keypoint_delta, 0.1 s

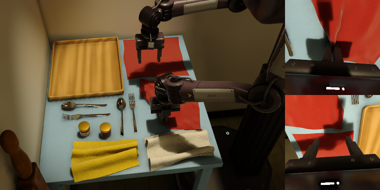R 28 907 992, 0 100 0, -99 0 -12, 69. L 85 1026 768, 0 100 0, 99 0 12, 5. Base. Camera 1039, 0 75 66, 100 0 0

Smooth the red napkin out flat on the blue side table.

R500500500 L503496500501500501492499500 B500500500
